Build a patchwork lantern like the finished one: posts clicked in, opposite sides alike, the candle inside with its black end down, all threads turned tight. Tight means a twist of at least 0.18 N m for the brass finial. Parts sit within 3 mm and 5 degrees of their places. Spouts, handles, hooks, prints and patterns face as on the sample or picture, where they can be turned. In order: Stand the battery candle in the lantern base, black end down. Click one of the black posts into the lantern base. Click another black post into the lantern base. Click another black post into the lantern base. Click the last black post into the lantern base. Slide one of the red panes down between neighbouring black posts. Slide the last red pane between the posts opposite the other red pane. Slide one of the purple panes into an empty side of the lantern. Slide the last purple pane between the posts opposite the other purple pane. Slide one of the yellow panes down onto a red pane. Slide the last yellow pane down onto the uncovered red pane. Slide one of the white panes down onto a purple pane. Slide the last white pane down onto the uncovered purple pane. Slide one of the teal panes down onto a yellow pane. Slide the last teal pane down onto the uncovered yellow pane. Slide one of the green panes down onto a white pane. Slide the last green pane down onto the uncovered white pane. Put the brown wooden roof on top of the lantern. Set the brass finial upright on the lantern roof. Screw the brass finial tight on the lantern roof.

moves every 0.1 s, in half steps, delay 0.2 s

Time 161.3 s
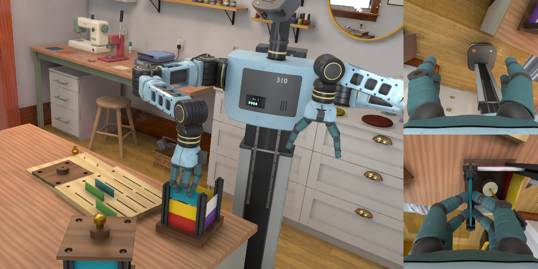C521 R498640509500600500545500589000t519493630i519507630m481507631r481493631e462584577 L584608527500600500404500529112t519566631i519434631m481434631r481566631e657574536

Rt500499500i500501500m500501500r500499500
Rt500497500i500503500m500503500r500497500
Rt500495500i500505500m500505500r500495500
Rt500494500i500506500m500507500r500494500
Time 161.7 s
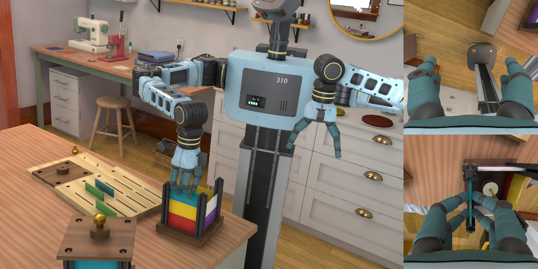C521 R498640509500600500545500590002t519491630i519509631m481509632r481491631e462585577 L584608527500600500404500529112t519566631i519434631m481434631r481566631e657574536

Rm500506500
Rt500498501m500504500r500497500
R501494503m500501500r500499500
R501476503
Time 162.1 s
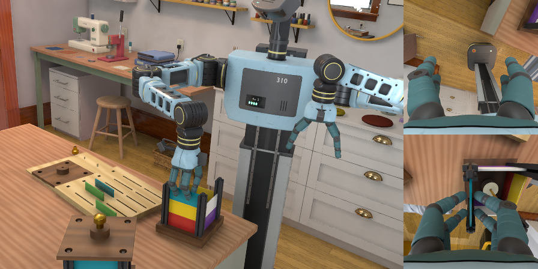C521 R498640509500600500545500589012t519485630i519514631m481514631r481486631e462585577 L584608527500600500404500529112t519566631i519434631m481434631r481566631e657574536

R498452503
R490438510500504500500
R474436522500506500500t500499500
R447456541500510500500
